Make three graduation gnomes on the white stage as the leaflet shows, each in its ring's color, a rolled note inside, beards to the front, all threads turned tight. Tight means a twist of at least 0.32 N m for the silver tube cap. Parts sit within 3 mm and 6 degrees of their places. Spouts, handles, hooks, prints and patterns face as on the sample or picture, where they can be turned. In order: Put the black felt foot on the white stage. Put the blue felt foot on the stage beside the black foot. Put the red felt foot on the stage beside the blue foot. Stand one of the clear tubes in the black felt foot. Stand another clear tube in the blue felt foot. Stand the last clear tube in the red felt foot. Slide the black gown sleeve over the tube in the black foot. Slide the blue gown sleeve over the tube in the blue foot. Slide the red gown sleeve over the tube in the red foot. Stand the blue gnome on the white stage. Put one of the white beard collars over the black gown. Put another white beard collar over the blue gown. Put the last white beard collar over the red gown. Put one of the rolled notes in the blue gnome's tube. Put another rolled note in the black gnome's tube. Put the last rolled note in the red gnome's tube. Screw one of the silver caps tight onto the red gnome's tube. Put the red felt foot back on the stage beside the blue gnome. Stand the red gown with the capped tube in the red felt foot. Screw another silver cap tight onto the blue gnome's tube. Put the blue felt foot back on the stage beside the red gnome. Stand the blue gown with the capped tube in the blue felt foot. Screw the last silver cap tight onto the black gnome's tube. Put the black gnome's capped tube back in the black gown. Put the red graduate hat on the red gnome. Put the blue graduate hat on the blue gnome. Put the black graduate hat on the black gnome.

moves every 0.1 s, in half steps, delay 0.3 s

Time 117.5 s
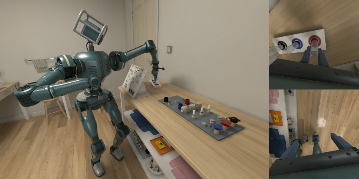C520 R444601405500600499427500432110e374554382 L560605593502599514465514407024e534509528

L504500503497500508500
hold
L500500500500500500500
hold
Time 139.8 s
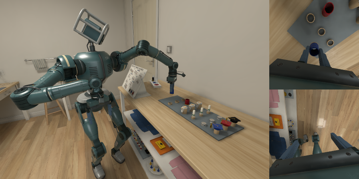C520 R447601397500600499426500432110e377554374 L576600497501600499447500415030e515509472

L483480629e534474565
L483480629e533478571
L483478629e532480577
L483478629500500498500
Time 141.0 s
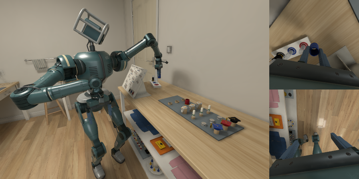C520 R447601397500600499426500432110e377554374 L565586580505600496447500415030e532495522

L487494601497500494500
L490504577499500496500
L496516546499500496500
L499524520
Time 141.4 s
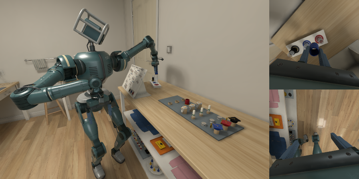C520 R447601397500600499426500432110e377554374 L562582607511599493447500415030e532498544

L499518504
hold
L500500500
hold
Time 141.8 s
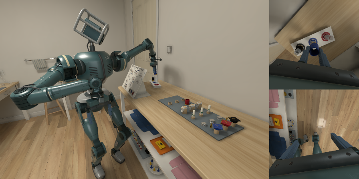C520 R447601397500600499426500432110e377554374 L561586615513599491446500416030e531504554

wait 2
L496520503e497502510
L491536507
L491538505
L496528501
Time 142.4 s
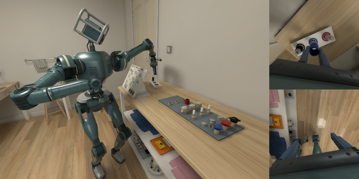C520 R447601397500600499426500432110e377554374 L561586615513599492446500416030e531504555

L500520500
L500516502
L498514502
L500510500
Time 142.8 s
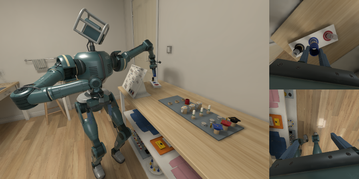C520 R447601397500600499426500432110e377554374 L560593616513599492446500416030e531506557

L502508498503500504500
L504508499507500509500
L504514499508500513500
L504522497510500515500
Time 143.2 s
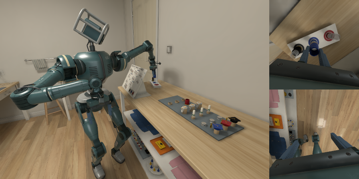C520 R447601397500600499426500432110e377554374 L560596617513599492446500416030e531508558

L504534497508500513500
L502542498505500509500
L500542500
L500534500
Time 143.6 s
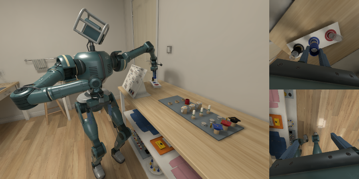C520 R447601397500600499426500432110e377554374 L560599616504600498446500416031e534510556

L500520500
L500510500
L500504500
hold
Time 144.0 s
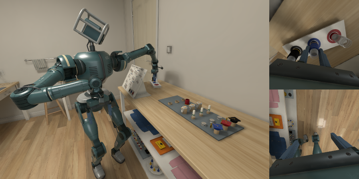C520 R447601397500600499426500432110e377554374 L561608616500600500446500416032e535515557

hold
L500500500500500500517
hold
hold
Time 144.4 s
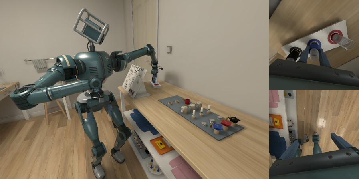C520 R447601397500600499426500432110e377554374 L561609616500600500446500416032e535516557

hold
L500496500
L500474500
L500448498e496470485
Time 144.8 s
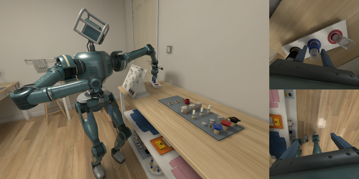C520 R447601397500600499426500432110e377554374 L561609616500600500446500416049e535516557

L503430492
L505428480
L515442450
L525464415
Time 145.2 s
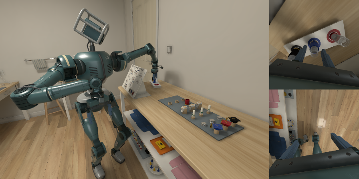C520 R448601397500600499426500432110e377554374 L561604616500600500446500416049e535513555

L533482387
L537496376e502470409
L537504374e497476413
L537506374e495486413
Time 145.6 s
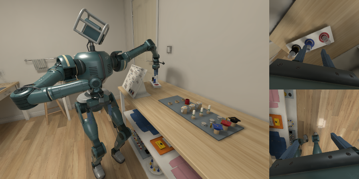C520 R447601397500600499426500432110e377554374 L564591605500600500446500416049e535505544

L537508374e493496412
L537506374e489500414
L535506374e487504418
L537506374e484508421
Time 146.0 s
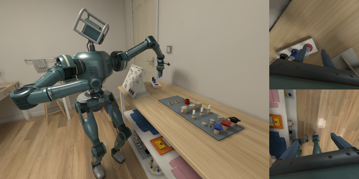C520 R447601397500600499426499432110e377554374 L572592578500600500446500416049e535500525

L537508374e484514425
L539506374e483518429
L537506374e483522433
L537506374e482524439
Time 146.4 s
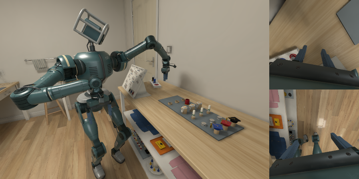C520 R447601397500600499426500432110e377554374 L579593551500600500446500416049e533501506

L537506374e483528447
L539506374e486534454
L539508374e489538460
L537508374e494542467
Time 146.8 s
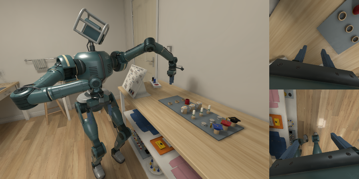C520 R447601397500600499426500432110e377554374 L587595524500600500446500416049e529506492

L537512376e499550476
L536518380e506558487
L532530395e514562500
L525540419498498498500e516568502
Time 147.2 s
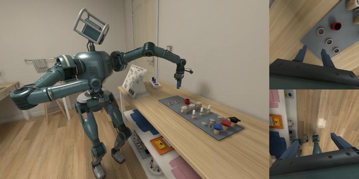C520 R447601397500600499426500432110e377554374 L595596496500600500446500416049e527514483

L516544456e510562501
L508540485e510544503
L504524499e503518504
L502508500
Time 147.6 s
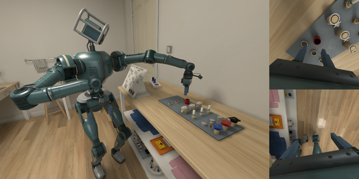C520 R447601397500600499426500432110e377554374 L601602474500600500447500415049e529528481

hold
hold
hold
L502518500
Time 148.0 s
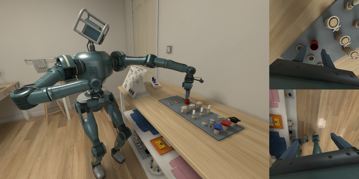C520 R447601397500600499426500432110e377554374 L602608472500600500447500415049e530533482

L502536498
L502542500
L502534500
L500520500
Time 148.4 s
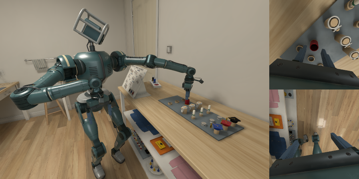C520 R447601397500600499426500432110e377554374 L602610472500600500447500415049e530534482

hold
hold
L500498500502500500481
hold
